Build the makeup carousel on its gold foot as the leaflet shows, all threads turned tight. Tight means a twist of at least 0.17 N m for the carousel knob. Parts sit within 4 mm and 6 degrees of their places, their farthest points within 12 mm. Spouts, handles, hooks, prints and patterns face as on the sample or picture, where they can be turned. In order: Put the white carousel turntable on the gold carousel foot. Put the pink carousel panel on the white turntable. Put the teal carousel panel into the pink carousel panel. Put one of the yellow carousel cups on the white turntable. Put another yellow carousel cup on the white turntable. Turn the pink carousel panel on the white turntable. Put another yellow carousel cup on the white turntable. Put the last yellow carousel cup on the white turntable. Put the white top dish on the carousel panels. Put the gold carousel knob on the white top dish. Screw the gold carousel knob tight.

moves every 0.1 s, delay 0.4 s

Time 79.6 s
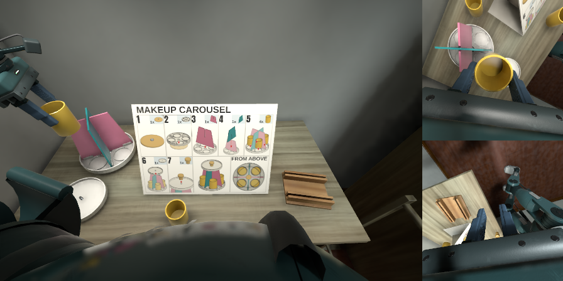C548 R612587268475597501493499400025e630538193 L400574343526596509532501405057e372545267 E519548

L470529525501513501500
L481538525500515501500
L493544525500517501500
L502546524501518501500
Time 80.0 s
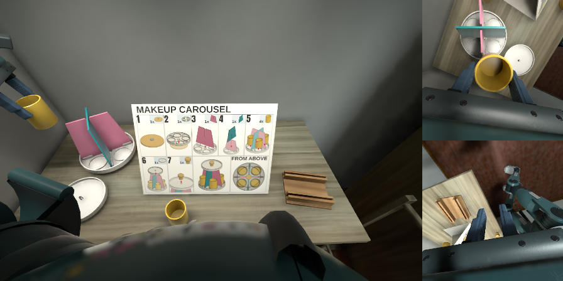C548 R612587268475597501493499400025e630538193 L380575350526596507525500403057e373542273 E519548

L510548522501518501500
L515548519501516501500
L519546515501514500500
L521542511500512500500
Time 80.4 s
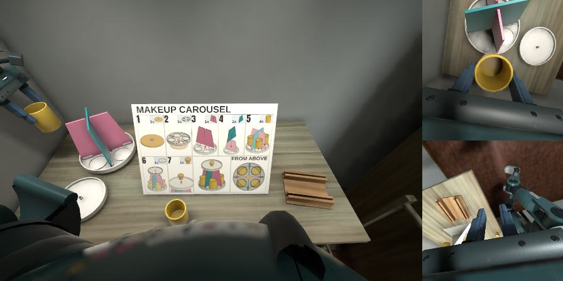C548 R612587268475597501493499400025e630538192 L372590360527596502503501400057e377536287 E519548

L517532505500507501500
L513521500
L506510498
L502503499
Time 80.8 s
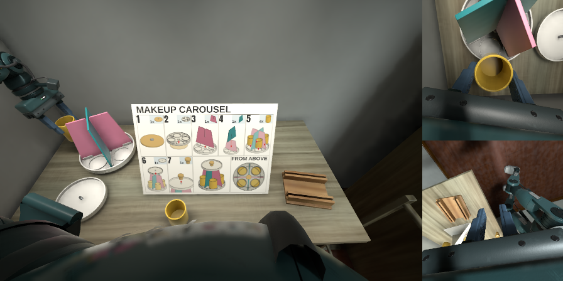C548 R612587268475597501493499400025e630538192 L378611369527596496479502402057e386538302 E519548

hold
hold
L502501499
L504504498500500499500
